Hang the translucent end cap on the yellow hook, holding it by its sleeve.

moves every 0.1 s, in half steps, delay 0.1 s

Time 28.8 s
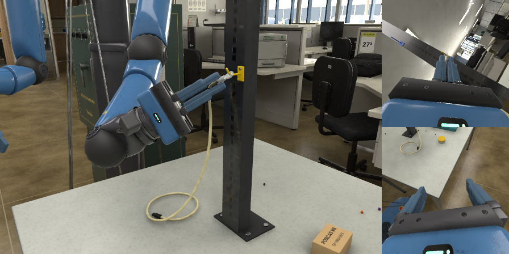C519 R393561402569558456456484411094e375531505 L516519379585447495552584487007e476516453

L511502507512500483500
L508500506507500489500
hold
hold
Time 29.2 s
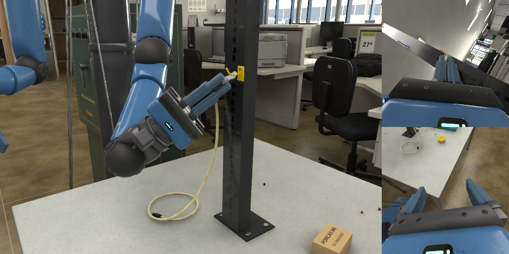C519 R393561402569558456456484411094e375531505 L518520380578438491562578494007e479517455

hold
hold
hold
hold
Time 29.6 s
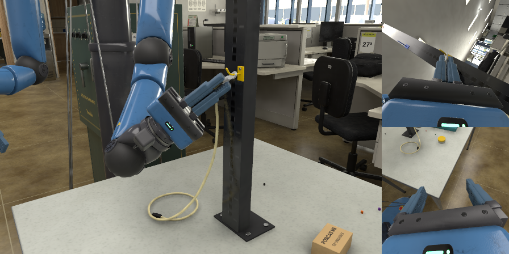C519 R393561402569558456456485411094e375531505 L518520380578438491562578494007e479518456

hold
L500500500500500500510
L500500500500500500508
hold
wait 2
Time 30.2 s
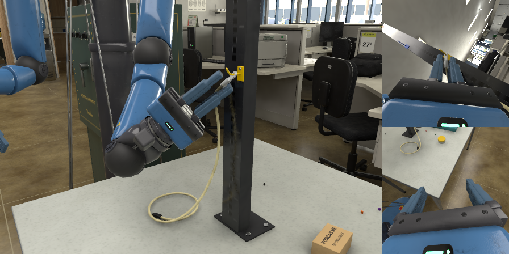C519 R393561402569558456456484411094e375531505 L518520380578438491562578494016e479517456

L500498500
L497500500500500500507
L487508497
L470512498497504505522
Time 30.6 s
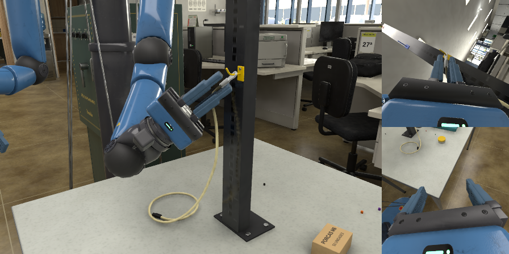C519 R393561403569558456456484411094e375531505 L517520380578438491562578494015e478517455

L443514503490510516500
L423512514485516523536
L417498524483516527500
L423488532486514527520
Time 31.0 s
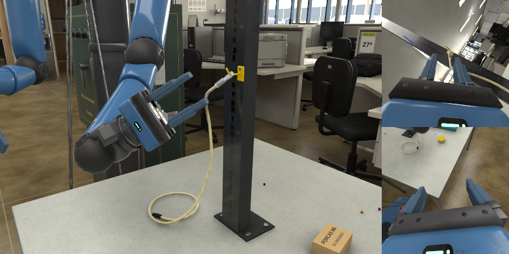C519 R393561402569558456456485411094e375531505 L504523382584448488550585482047e473518457

L440484531489514522500
L461488522493510514500
L482494510497504505500
hold
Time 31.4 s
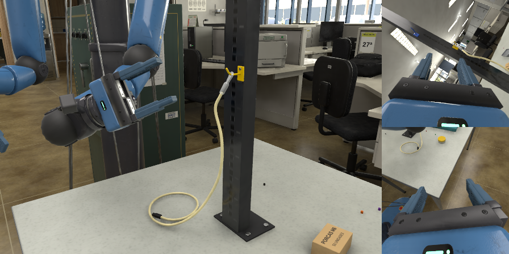C519 R393560403569558456456484411094e375531505 L492520387590459484535589472060e469523468

hold
hold
L501498502
hold
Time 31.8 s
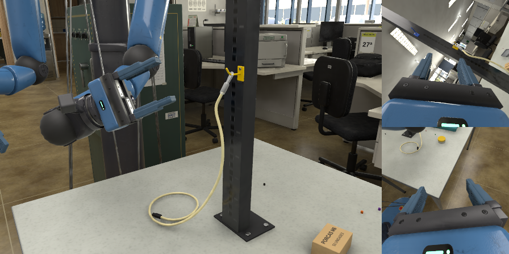C519 R393561402569558456456485411094e375531505 L492520387590459484536589472060e469523468

hold
hold
hold
hold
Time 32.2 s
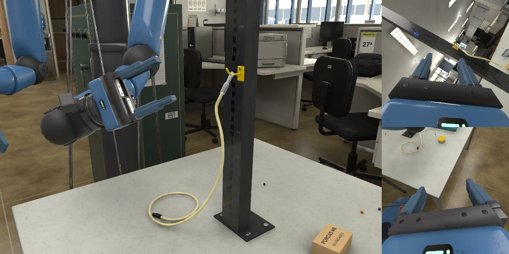C519 R393561402569558456456484411094e375531505 L492520387590459484536589472060e469523468

hold
hold
hold
hold
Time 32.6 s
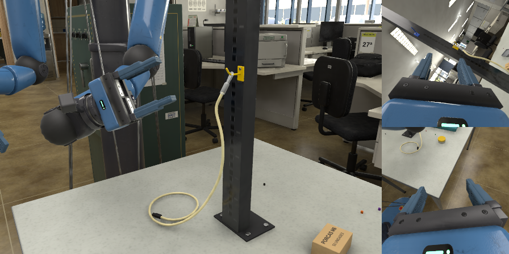C519 R393561403569558456456484411094e375531505 L492520387590459484536589472060e469523468

done
